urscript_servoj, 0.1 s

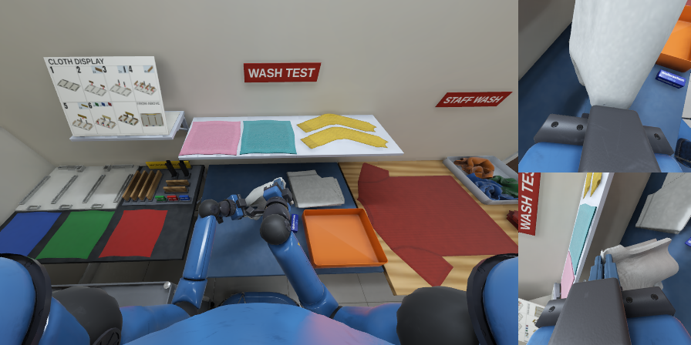R joints -41 -4 138 -46 -79 89, 486 -71 1173, 92 -14 -37, -38 -54 -75, 7. L joints -6 -4 110 42 -73 -69, 501 29 986, 42 -68 -60, -91 -36 -22, 16. Torso joints 766. Base. Head 0 50. Camera 108 0 1688, 64 0 -77, 0 -100 0
servoj([-0.7166, -0.0763, 2.4010, -0.8041, -1.3816, 1.5451]) # right
rq_move(237) # right
servoj([-0.1041, -0.0615, 1.9188, 0.7279, -1.2715, -1.2081]) # left
rq_move(212) # left
set_torso([0.766])
set_base([0.000, 0.000, 0.0000])
set_head([0.0001, 0.8713])

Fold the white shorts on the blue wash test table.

servoj([-0.6895, -0.0819, 2.4060, -0.7522, -1.3788, 1.5799]) # right
servoj([-0.1237, -0.0759, 1.9876, 0.5886, -1.2791, -1.1562]) # left
rq_move(231) # left
